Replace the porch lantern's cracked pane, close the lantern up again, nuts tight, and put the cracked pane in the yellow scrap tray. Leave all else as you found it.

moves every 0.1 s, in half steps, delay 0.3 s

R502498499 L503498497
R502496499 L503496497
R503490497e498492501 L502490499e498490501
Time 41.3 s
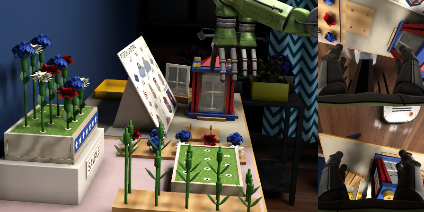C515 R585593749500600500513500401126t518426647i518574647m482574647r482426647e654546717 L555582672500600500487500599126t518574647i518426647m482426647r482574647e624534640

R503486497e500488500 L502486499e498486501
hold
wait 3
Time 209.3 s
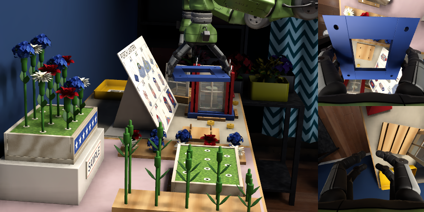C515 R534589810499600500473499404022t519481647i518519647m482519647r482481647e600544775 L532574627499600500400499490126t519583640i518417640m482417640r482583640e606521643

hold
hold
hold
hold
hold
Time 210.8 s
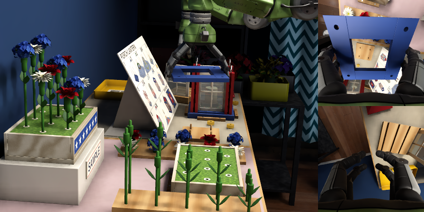C515 R533590810500600500473499404022t519481647i518519647m482519647r482481647e599544774 L531574627500600500400500490126t518583641i518417640m482417640r482583640e607521643

R489476404500510500500
R486472398500510500500
R484472397500510500500
R484474397500510500500
R485480401499510498500
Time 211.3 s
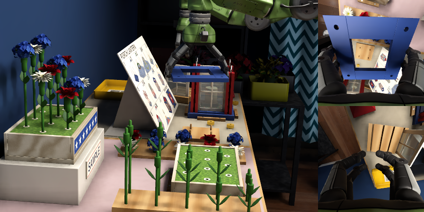C515 R530586794499600500467500406022t519481647i518519647m482519647r482481647e600545768 L531574627500600500400500490126t518583641i518417640m482417640r482583640e607521643

R486490409497510499500
R489504433498508501500
R496520467
R503522490
R504512500
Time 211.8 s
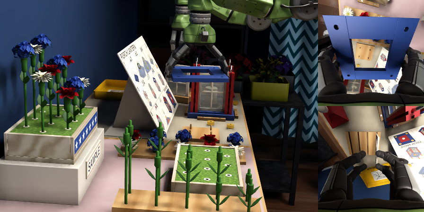C515 R525581767500600500458500409022t519481647i518519647m482519647r482481647e597543757 L531574627500600500400500490126t518583640i518417640m482417640r482583640e607521643

Re502478499
Re500476500
hold
hold
hold
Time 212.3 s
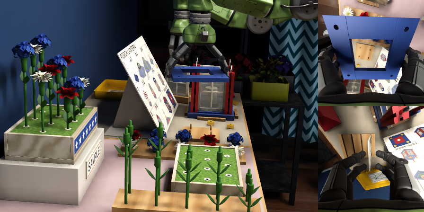C515 R524585763500600500457500410022t519481647i518519647m482519647r482481647e598545756 L531574627500600500400500490126t518583640i518417640m482417640r482583640e607521643

hold
hold
R503498503
hold
hold
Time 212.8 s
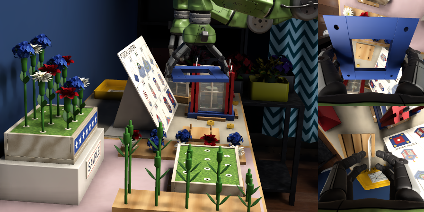C515 R524585763500600500457500410022t519481647i518519647m482519647r482481647e598545756 L531574627500600500400500490126t518583640i518417640m482417640r482583640e607521643

hold
Lt500446507r500435506
R503500501
R503516503
R503534507500502500500
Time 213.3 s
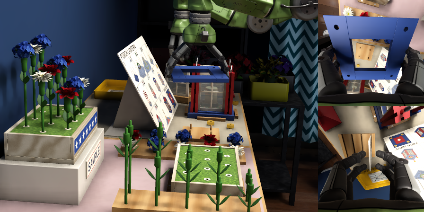C515 R524585763500600500457500410022t519481647i518519647m482519647r482481647e598545756 L531574627500600500400500490126t518583641i518417640m482417640r482583640e607521643

R502544506
R503546501
R502540499
R504532500
R504518500
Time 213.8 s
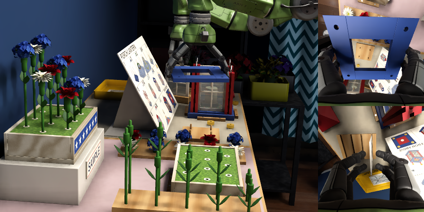C515 R524591764500600500456500410022t519481647i518519647m482519647r482481647e598548756 L531574627500600500400500490126t518583641i518417640m482417640r482583640e607521643

Re499484498
R502498499
Rt500503500i500497500m500497500r500503500
Rt500505500i500495500m500495500r500505500e496486500
Rt500505500i500495500m500495500r500505500
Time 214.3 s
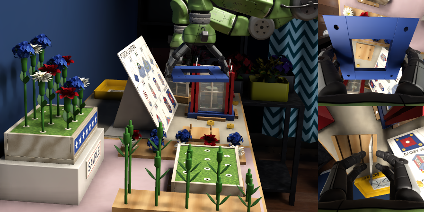C515 R524599764500600500456500410022t519481647i518519647m482519647r482481647e600551756 L531574627500600500400500490126t518583641i518417640m482417640r482583640e607521643

Rt500505500i500495500m500495500r500505500
Rt500505500i500495500m500495500r500505500
Rt500505500i500495500m500495500r500505500
Rt500505500i500495500m500495500r500505500
Rt500505500i500495500m500495500r500505500
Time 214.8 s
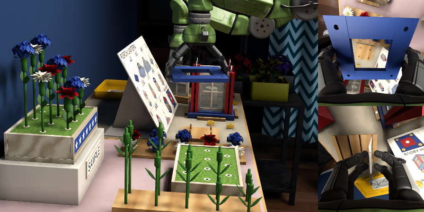C515 R524599764500600500456500410011t519487647i518514647m482514647r482486647e600550756 L531574627500600500400500490126t518583641i518417640m482417640r482583640e607521643

Rt500500499i500499500m500497500r500505500
Rt500515492i500477488m500477488r500522488
Rt500529480i500458469m500459469r500540469
Rt500538469i500450451m500450450r500549450
R503496501t500537471i500451453m500451452r500548453
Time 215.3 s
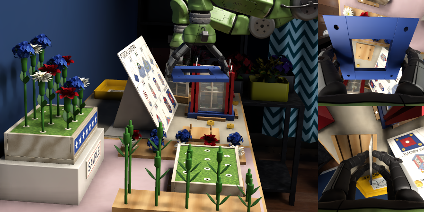C515 R524598764500600500456500410002t519492647i518510648m482509648r482491648e600550756 L531574627500600500400500490126t518583641i518417640m482417640r482583640e607521643

R503480501m500451453
R503464501 Lm500571505r500436506
R503448501
R504436499
R502418499
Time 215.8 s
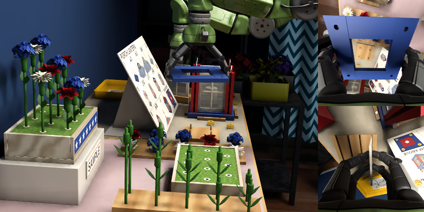C515 R524597764500600500456500410000t519494645i518507646m482507646r482494645e600550756 L531574627500600500400500490126t518583641i518417640m482417640r482583640e607521643

R502404499
R502398499
R502402499
R503424501
R504450500
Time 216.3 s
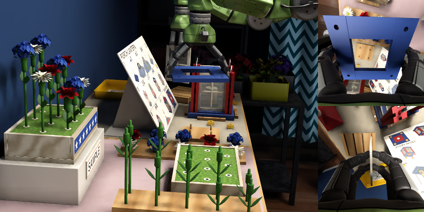C515 R524578764499600500456500410000t519494645i518507646m482507646r482494645e597541756 L531574627500600500400500490126t518583641i518417640m482417640r482583640e607521643

R504474500
R502490499
hold
hold
Re506464498
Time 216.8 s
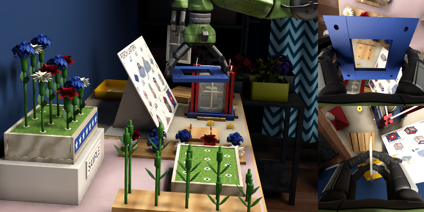C515 R524561764500600500456500410000t519494645i518507646m482507646r482494645e596526756 L531574627500600500400500490126t518583640i518417640m482417640r482583640e607521643

hold
B499500499
B491497491
Rt500535473 B476493476
B462489461
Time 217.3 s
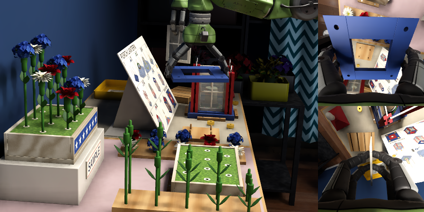C515 R524561764500600500456500410000t519494645i518507646m482507646r482494645e596526756 L531574627500600500400500490126t518583641i518417640m482417640r482583640e607521643

B453487453
B453487453
B460489460
B474493474
hold
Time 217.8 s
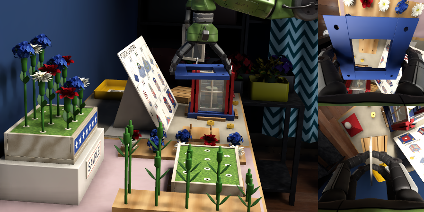C515 R544561783500600500447500415000t519494645i518507646m482507646r482494645e616526769 L537575646500600501400500501126t518583641i518417640m482417640r482583640e616521655

hold
hold
hold
R514496508500500500500
hold
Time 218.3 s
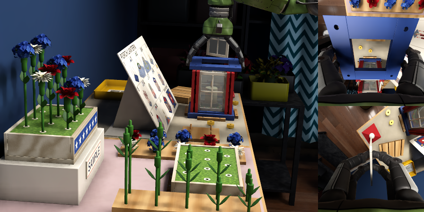C515 R565560798499600500440499420000t519494645i518507646m482507646r482494645e632526777 L546573662499600500400499509126t518583641i518417640m482417640r482583640e622521663

hold
R506496501
hold
hold
hold
